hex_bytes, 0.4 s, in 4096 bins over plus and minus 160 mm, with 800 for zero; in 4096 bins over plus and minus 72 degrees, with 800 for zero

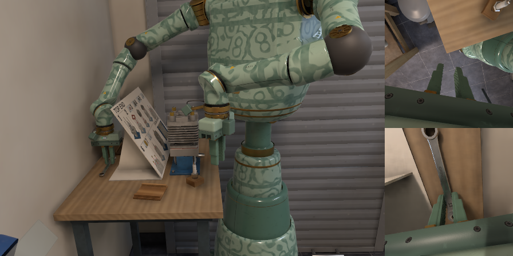R -354 469 1073, 0 100 1, -100 0 2, 14. L 55 324 728, 0 100 0, 57 0 82, 22. Base. Camera 485, -1 31 95, 100 4 0

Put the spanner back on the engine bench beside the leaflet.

80880982C80E80E7FFFFF800800800800800800CBF800800800
